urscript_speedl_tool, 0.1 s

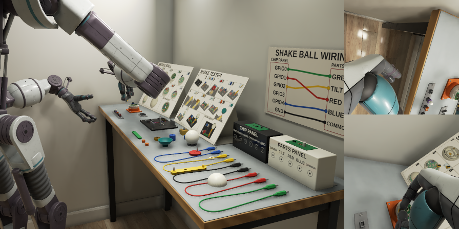R -257 357 1833, 3 100 3, 34 -4 94, 0, tips 24 44 134, 27 68 136, 9 55 79. L -451 392 1791, 94 10 -33, 2 -97 -26, 119, tips 22 14 152, 30 -130 154, 6 -130 154. Base. Camera 424, 0 23 97, 100 0 0

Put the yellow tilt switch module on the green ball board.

speedl(in_tool([-0.081, 0.039, 0.006, -0.04, 0.10, -1.30]), a=5) # right
rq_move(255) # right
set_thumb([0.000, 0.000, 0.000]) # right
set_index([0.000, 0.000, 0.000]) # right
set_middle([0.000, 0.000, 0.000]) # right
speedl(in_tool([0.000, 0.000, 0.000, 0.00, 0.00, 0.00]), a=5) # left
rq_move(0) # left
set_thumb([0.000, 0.000, 0.000]) # left
set_index([0.000, 0.000, 0.000]) # left
set_middle([0.000, 0.000, 0.000]) # left
set_base([0.000, 0.000, 0.00])
